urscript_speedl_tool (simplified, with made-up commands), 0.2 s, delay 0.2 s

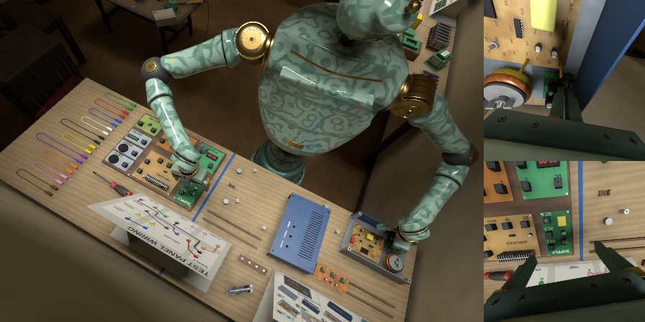R -97 904 350, 1 100 0, 94 -1 -33, 110. L 723 992 168, 35 93 -4, 47 -14 87, 5. Base. Camera 1034, 9 89 44, 100 -10 0

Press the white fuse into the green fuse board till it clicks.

right: speedl(in_tool([0.000, 0.000, 0.000, 0.00, 0.00, 0.00]), a=5)
right: rq_move(0)
left: speedl(in_tool([0.000, 0.000, 0.000, 0.00, 0.00, 0.00]), a=5)
left: rq_move(255)
set_base([0.000, 0.000, 0.00])
